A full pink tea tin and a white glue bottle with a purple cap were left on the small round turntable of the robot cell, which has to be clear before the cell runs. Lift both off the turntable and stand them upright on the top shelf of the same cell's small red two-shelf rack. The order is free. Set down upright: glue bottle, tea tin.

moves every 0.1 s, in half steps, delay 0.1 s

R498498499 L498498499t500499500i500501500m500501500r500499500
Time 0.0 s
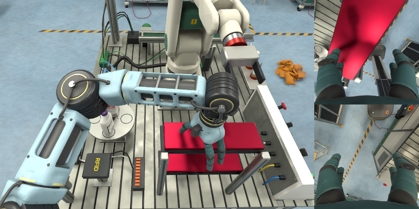C551 R595631217500600500450500587111t519434631i519566631m481566631r481434631e566594148 L536631319500600500550500414112t519566631i519434631m481434631r481566631e461589328

L494494503503500495500t500488500i500512500m500512500r500488500
L487484511506500490500
R497500498 L475474532512500479500t500494501i500506502m500506502r500494502
L464464560515498469500t500484502i500527502m500527502r500473502
L452466585519496462500t500495501i500508501m500508501r500492501
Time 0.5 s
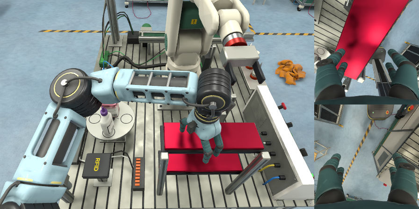C551 R596631217500600500450500587111t519434631i519566631m481566631r481434631e566594148 L534628323508600505550500414095t519556632i519444632m481444632r481556632e456589329

L445472602520496461500t500480500i500530499m500530499r500470499
L437482611519494458500t500506498i500491497m500491497r500509497
L432490613519494458500i500488497m500488497r500512497
L426500610519492458500
L421508607521492459500
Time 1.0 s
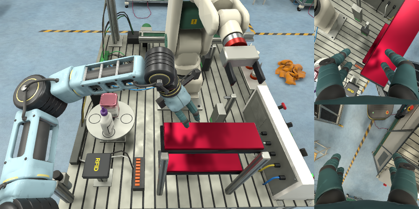C551 R595631217500600500450500587111t519434631i519566631m481566631r481434631e566594148 L522623347538591519553495415082t519551632i519453632m481453632r481548632e432597332

L415518601523490460500
L412524595523488463500
L405532587525486464500i500499500m500499500r500501500e394570440
L402538580527486465500e403570432
L398544571530486467500e410576419
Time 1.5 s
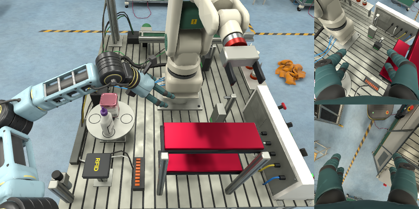C551 R595631217500600500450500587111t519434631i519566631m481566631r481434631e566594148 L504628369560571537558493419090t519553631i519447631m481447631r481553631e406612323

L394550562531484469500
L391558551529482473500
L386564539528482475500
L384568522528482479500e448558393
L383570503525482484500e454546389
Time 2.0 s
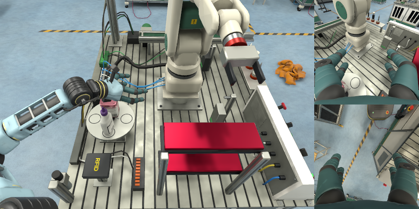C551 R595631217500600500450500587111t519434631i519566631m481566631r481434631e566594149 L480640383568546558566497425090t519553631i519446631m481446631r481554631e388627304

L389572481520484488500e453510391
L392572464514486492500e450458401
L405564453509490496500e456426420
L418554449505492498500e467416440
L435548448
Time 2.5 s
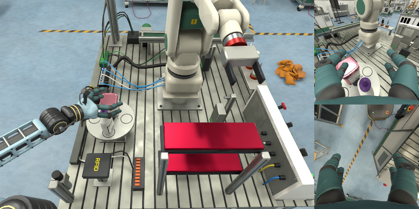C551 R595631217500600500450500587111t519434631i519566631m481566631r481434631e566594149 L457655378564533570574500432090t519553631i519446631m481446631r481554631e377626281

L444544448500496500500e486410476
L446546444496496503500e495406488
L445550439496496503500e503406499
L446554437494496503500e509410512
L454554439494498503500e514426524
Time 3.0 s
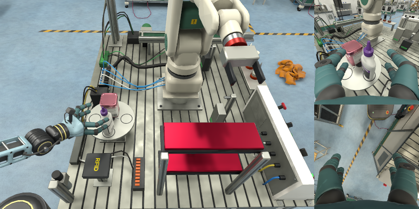C551 R595631217500600500450500587111t519434631i519566631m481566631r481434631e567594149 L444666366561534572576501435090t519553631i519446631m481446631r481554631e374606275

L466548454e512450527
L482540471496500503500e509478528
R498498499 L492526486e506494522
L498514495
hold
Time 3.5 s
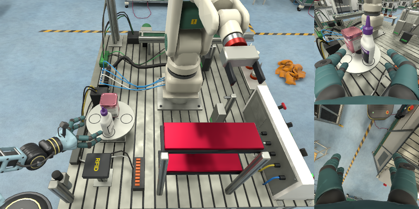C551 R595631218500600500450500587111t519434631i519566631m481566631r481434631e567594149 L439675358560537571576500436090t519553631i519446631m481446631r481554631e376596280

hold
hold
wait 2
L498498499
L497498498
hold
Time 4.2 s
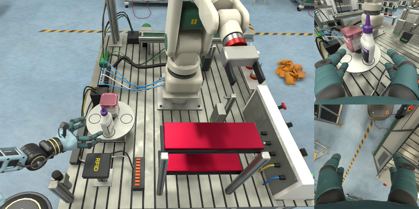C551 R595631218500600500450500587111t519434631i519566631m481566631r481434631e567593149 L439676358560537571576500436090t519553631i519446631m481446631r481554631e376596280

L497498496
hold
hold
L500498500t500499500i500502500m500502500r500498500
L512504511t500488500i500513500m500513500r500487500e504504521
L527512525e512510548
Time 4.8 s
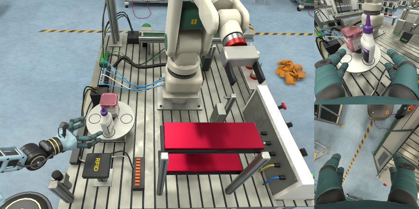C551 R595631217500600500450500587111t519434631i519566631m481566631r481434631e567593149 L439675359560537571576500436089t519553631i519447631m481447631r481553631e376596280

L540520539t500489500i500512500m500512500r500488500e520510571
L546526549t500496500i500508500m500508500r500492500e525518578
L543526550t500483498i500526496m500526496r500474496
L537522544t500493499i500511499m500511499r500489499
L526516531t500501500i500497500m500497500r500503500
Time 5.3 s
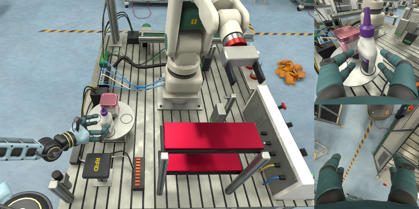C551 R595631218500600500450500587111t519434631i519566631m481566631r481434631e566593149 L448681368560537571576500435047t519533631i519470630m481470630r481530630e381599294

L519510520r500513502
Li500490501
L503500502r500505500
Lr500501500
hold
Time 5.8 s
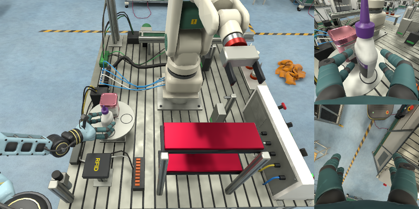C551 R595631218500600500450500587111t519434631i519566631m481566631r481434631e566593149 L451682372560537571576500436060t519538631i519462631m481462631r481539631e383603300

hold
L502500505t500497500i500505500m500505500r500496500
L504500514t500491499i500515499m500514499r500486499
L504498514t500495500i500507500m500507500r500493500
Lt500501500i500497500m500497500r500502500
Li500492500
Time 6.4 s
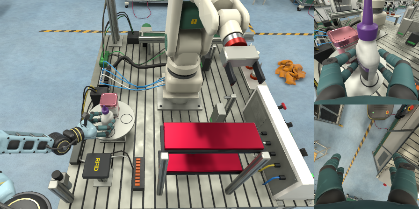C551 R595631218500600500450500587111t519434631i519566631m481566631r481434631e566593149 L452683374560537571576500435046t519532631i519470631m481470631r481531631e384603301

Lt500504500
Li500497500
Lr500501500
hold
Lt500495500i500505500m500505500r500495500
hold
Lt500495500i500505500r500495500
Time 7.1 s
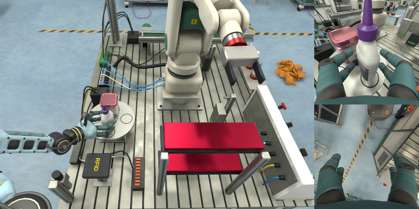C551 R595631218500600500450500587111t519434631i519566631m481566631r481434631e566593149 L452683374560537571576500436056t519536631i519463631m481464631r481536631e384603301

Lt500495500i500505500m500505500r500495500
Lt500495500i500505500m500505500r500495500
Lt500495500i500505500m500505500r500495500
Lt500495500i500505500m500505500r500500499
Lt500495500i500499500m500505500r500501500
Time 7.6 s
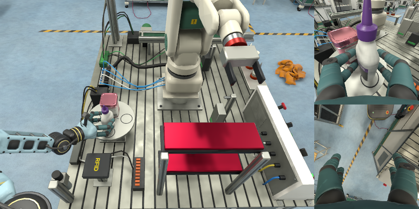C551 R595631218500600500450500587111t519434631i519566631m481566631r481434631e566593149 L452682374560537571576500436043t519529631i519470631m481471631r481530631e384603301

Lt500495500i500499500m500505500
Lt500499500i500502500m500501500r500499500
Lt500496498i500511498m500507498r500491498
Lt500491497i500518496m500514496r500484497
Lt500488496i500520494m500518494r500481495
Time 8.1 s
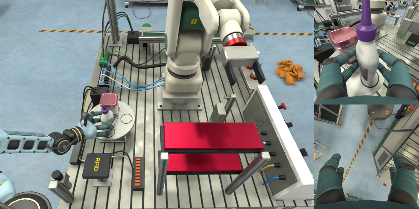C551 R595631218500600500450500587111t519434631i519566631m481566631r481434631e566593149 L452682374560537571576500436038t519525631i519471631m481474631r481530631e384603301

hold
L502488497i500519495
L505470496r500484496
L514448496
L526426494
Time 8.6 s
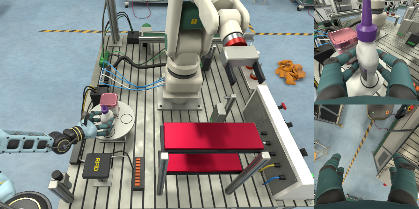C551 R595631218500600500450500587111t519434631i519566631m481566631r481434631e566593149 L452681375560537571577500436035t519524630i519472631m481476630r481527631e383602300

L539414492
L547412490
L553416488
L554420489501502498500
L557422489
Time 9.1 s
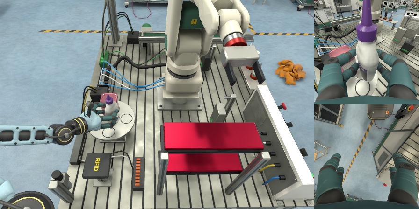C551 R595631217500600500450500587111t519434631i519566631m481566631r481434631e566593149 L459666374559538571577500436035t519524630i519472631m481476630r481527631e384593297

L561422486
L563422483500504500500
L565422482e533448507
L566422480e535448504
L567424478503504499500e539448504
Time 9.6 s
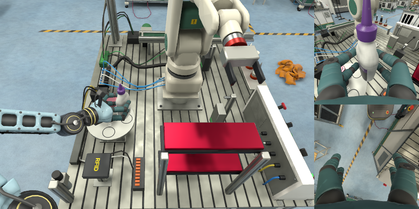C551 R595631218500600500450500587111t519434631i519566631m481566631r481434631e566593149 L474647371561538570575500434035t519524630i519472631m481476630r481527631e390580298

L569426475e544446504
L572426474501504498500e546446500
L574426471501506498500e549446498
L576424467501506498500
L580424460501508498500
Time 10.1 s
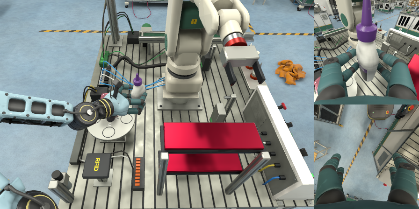C551 R595631218500600500450500587111t519434631i519566631m481566631r481434631e566594149 L490631367562538569574500433035t519524630i519472631m481476630r481527631e400567298

L584426453501510498500e548458488
L587430443501510498500e536472493
L587432435501512498500e530484501
L587440423501514498500e525490509
L585448415501518498500e522496517
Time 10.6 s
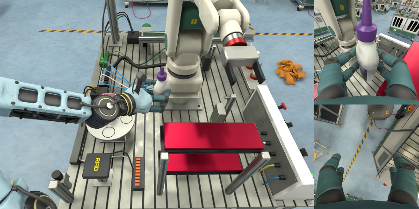C551 R595631217500600500450500587111t519434631i519566631m481566631r481434631e566594149 L509616356566538565570500429035t519524630i519472631m481476630r481527631e410557295

L583458407501518498500e525502525
L581466401501520498500e530506533
L580478396501520498500e535512543
L576488394501522498500e548506541
L577498396498522499500e562506544
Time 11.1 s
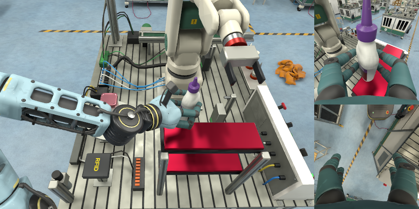C551 R595631217500600500450500587111t519434631i519566631m481566631r481434631e566594149 L528608336574538556560501420035t519524630i519472631m481476630r481527631e417556300

L579504405498522499500e578504541
L588508426499518497500e590510544
L596508456499514497500e600516543
L601506492e601528545
L602504530501502498500e596532538
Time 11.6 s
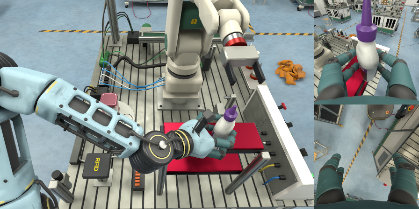C551 R595631217500600500450500587111t519434631i519566631m481566631r481434631e566594149 L547609317580538546549500413035t519524630i519472631m481476630r481527631e435557308

L592504557501498498500e585540536
L577508567501494498500e571536529
L553512560
L534518546502496497500
L516516529
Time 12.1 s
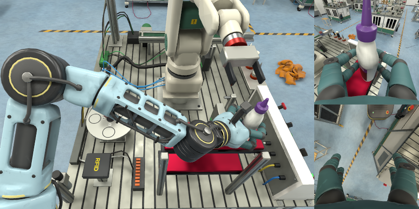C551 R596631217500600500450500587111t519434631i519566631m481566631r481434631e566593148 L566611325580539546550500413035t519524630i519472631m481476630r481527631e452563315

hold
hold
hold
hold
hold
hold
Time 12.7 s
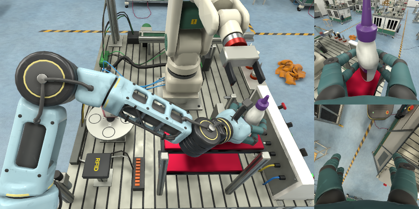C551 R595631217500600500450500587111t519434631i519566631m481566631r481434631e566593148 L570614330580537547551500414035t519524630i519472631m481476630r481527631e455565316

hold
L496498500
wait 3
L497500498
L497504498
L497508498
L497508498
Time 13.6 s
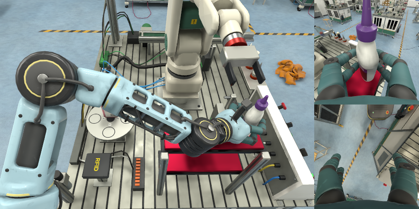C551 R595631217500600500450500587111t519434631i519566631m481566631r481434631e566593148 L570615330580537548551500414035t519524630i519472631m481476630r481527631e455566316

L497510498
L497510498
L497510498
L497510501
L497510501
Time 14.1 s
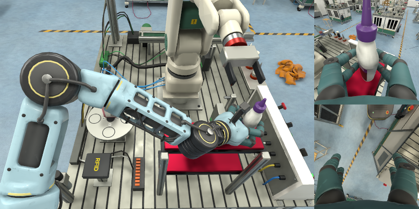C551 R595631217500600500450500587111t519434631i519566631m481566631r481434631e566593148 L570617330580537548551500414035t519524630i519472631m481476630r481527631e456567317

L497498498
hold
hold
hold
Lt500490498i500519494m500517495
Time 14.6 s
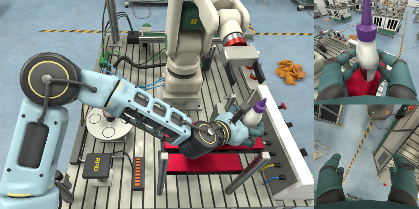C551 R596631217500600500450500587111t519434631i519566631m481566631r481434631e566593148 L570617330580537548551500414035t519524630i519472631m481476630r481527631e456567316

hold
Lt500492499i500516496m500515496r500486497
L496498500t500496499i500507499m500506499r500494499
Lt500500499i500499500m500499500r500501500
Lt500503499i500497500m500497500r500503500
L495496497t500504500i500495500m500495500r500504500
Lt500516501i500486500m500485500r500514500
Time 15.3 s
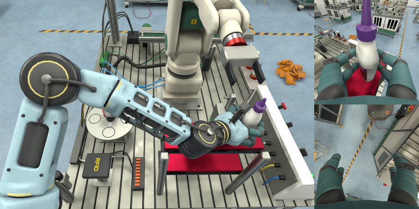C551 R595631217500600500450500587111t519434631i519566631m481566631r481434631e566593148 L569617330580537548551500414039t519525630i519470631m481474631r481529631e456566316

L493496496t500527501i500476500m500474500r500525500
L481494489t500532500i500470500m500468500r500530500
L462492481500498500500i500478500r500522500
L434488474500496500500i500488499
L407484473499492502500e429494504
